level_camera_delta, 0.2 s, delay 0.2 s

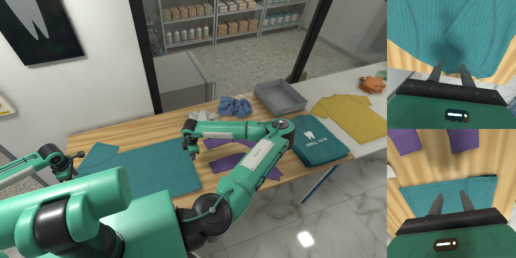R -31 882 615, -1 100 3, 32 3 -95, 43. L -594 871 478, 0 100 3, 31 3 -95, 45. Base. Camera 990, -2 74 67, 100 2 0

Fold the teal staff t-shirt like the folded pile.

R482507555499500499503 L498507590499500500500 B500500500
